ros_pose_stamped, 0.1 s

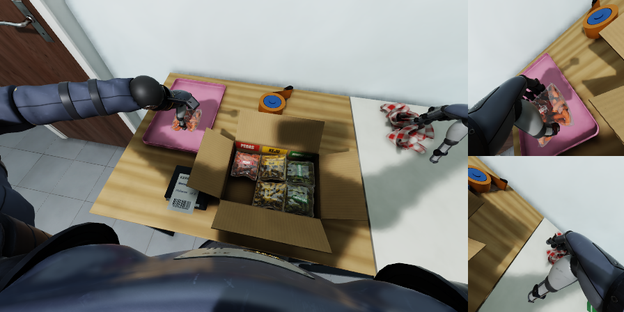R 450 -448 218, 0 0 -100, 100 0 0, 96, tips 15 -12 123, 21 106 124, 4 106 125, -13 107 122, -28 104 102. L 527 217 120, 0 0 -100, -99 13 0, 63, tips 15 -9 124, 21 -87 125, 4 -87 125, -13 -83 122, -28 -84 109. Base. Head 7 60. Camera 116 8 608, 49 6 -87, 12 -99 0
right_pose: {position: {x: 0.4497, y: -0.4483, z: 0.2181}, orientation: {x: -0.707, y: -0.707, z: 0.000, w: 0.000}}
right_gripper: {position: 0.0960}
right_thumb: {thumb_x: 0.0149, thumb_y: -0.0120, thumb_z: 0.1231}
right_index: {index_x: 0.0211, index_y: 0.1056, index_z: 0.1242}
right_middle: {middle_x: 0.0039, middle_y: 0.1063, middle_z: 0.1253}
right_ring: {ring_x: -0.0125, ring_y: 0.1067, ring_z: 0.1216}
right_little: {little_x: -0.0282, little_y: 0.1043, little_z: 0.1022}
left_pose: {position: {x: 0.5269, y: 0.2174, z: 0.1195}, orientation: {x: 0.661, y: -0.751, z: 0.002, w: 0.000}}
left_gripper: {position: 0.0635}
left_thumb: {thumb_x: 0.0154, thumb_y: -0.0087, thumb_z: 0.1244}
left_index: {index_x: 0.0206, index_y: -0.0872, index_z: 0.1253}
left_middle: {middle_x: 0.0037, middle_y: -0.0871, middle_z: 0.1252}
left_ring: {ring_x: -0.0125, ring_y: -0.0834, ring_z: 0.1219}
left_little: {little_x: -0.0275, little_y: -0.0839, little_z: 0.1094}
base: {forward: 0.0000, left: 0.0000, turn_left: 0.000}
head: {pan: 0.121, tilt: 1.049}

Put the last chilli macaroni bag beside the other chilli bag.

right_pose: {position: {x: 0.4497, y: -0.4488, z: 0.2177}, orientation: {x: -0.707, y: -0.707, z: 0.000, w: 0.000}}
left_pose: {position: {x: 0.5179, y: 0.2079, z: 0.1695}, orientation: {x: 0.661, y: -0.751, z: 0.000, w: 0.001}}
left_gripper: {position: 0.0596}
left_thumb: {thumb_x: 0.0154, thumb_y: -0.0107, thumb_z: 0.1244}
left_index: {index_x: 0.0207, index_y: -0.0859, index_z: 0.1253}
left_middle: {middle_x: 0.0037, middle_y: -0.0863, middle_z: 0.1251}
left_ring: {ring_x: -0.0125, ring_y: -0.0812, ring_z: 0.1218}
left_little: {little_x: -0.0276, little_y: -0.0835, little_z: 0.1094}
base: {forward: 0.0001, left: 0.0000, turn_left: 0.000}
